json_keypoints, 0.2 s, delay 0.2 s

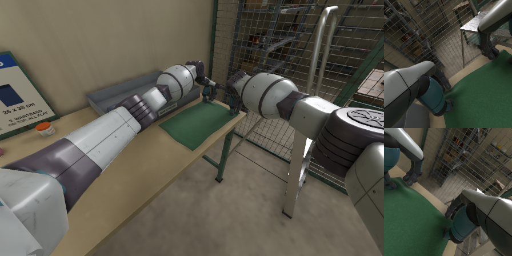R 985 165 821, 0 1 -100, 99 -10 0, 31, tips 21 35 152, 30 85 154, 6 88 154. L 1038 353 820, -1 0 -100, -94 33 2, 32, tips 22 -34 151, 30 -85 154, 6 -88 154. Base. Head 29 41. Camera 229 40 1322, 66 36 -66, 48 -88 0
{"right": {"points": [985.9, 164.7, 940.6, 959.9, 168.0, 820.7, 1010.9, 162.7, 820.5], "thumb": [21.3, 34.6, 151.9], "index": [29.8, 85.0, 153.9], "middle": [5.8, 87.6, 153.9]}, "left": {"points": [1039.3, 352.4, 940.0, 1013.0, 361.6, 820.4, 1062.2, 344.4, 819.6], "thumb": [21.7, -34.2, 151.5], "index": [29.8, -85.2, 153.7], "middle": [5.7, -88.2, 153.6]}, "base": [0.0, 0.0, 0.000], "head": [0.498, 0.721]}

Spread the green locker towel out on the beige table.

{"right": {"points": [982.2, 164.3, 935.3, 972.2, 165.8, 815.3, 992.1, 163.8, 815.3], "thumb": [23.7, 57.1, 146.2], "index": [29.8, 68.7, 150.2], "middle": [5.8, 76.2, 151.5]}, "left": {"points": [1035.5, 355.2, 933.3, 1024.6, 358.6, 813.4, 1043.5, 352.0, 813.2], "thumb": [24.1, -58.7, 145.3], "index": [29.8, -68.0, 149.6], "middle": [5.7, -76.0, 151.2]}, "base": [0.1, 0.1, 0.000], "head": [0.497, 0.722]}
